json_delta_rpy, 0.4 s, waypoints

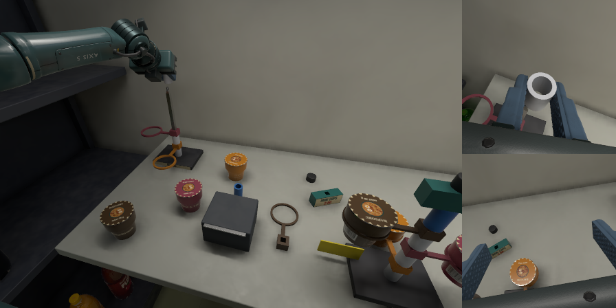R 474 -351 1202, 82 6 -57, 8 -100 0, 110. L 729 382 1166, 81 12 -57, 16 -99 2, 26. Base. Head 14 34. Camera 115 22 1342, 80 20 -57, 25 -97 0

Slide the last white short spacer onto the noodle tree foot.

{"right": {"position": {"x": 0.1, "y": 0.0, "z": -0.1}}, "left": {"position": {"x": 2.9, "y": 10.0, "z": -114.6}, "rotation": {"roll": 0.1, "pitch": 0.0, "yaw": 0.1}, "grip": 0.00}}
